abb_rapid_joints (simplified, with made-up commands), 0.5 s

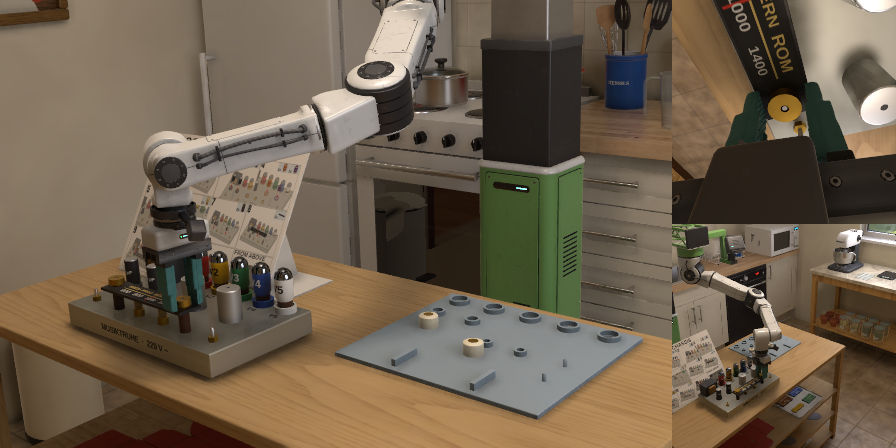R joints -34 70 93 69 -72 -80 60, 878 -50 100, 0 0 -100, -99 12 0, 36. Torso joints 519. Base. Camera 1754 1078 608, -71 -65 -27, -66 75 -5
MoveAbsJ [-34.4,69.7,93.4,68.9,-72.0,-79.8,60.2], v10, fine, tool0;
g_MoveTo 35.9;
Set_torso [519.2];
Set_base [0.0,0.0,0.0];

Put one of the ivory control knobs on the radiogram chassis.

MoveAbsJ [-39.2,71.6,92.4,77.2,-72.5,-83.8,53.2], v80, fine, tool0;
g_MoveTo 46.9;
Set_base [0.0,-0.1,0.0];
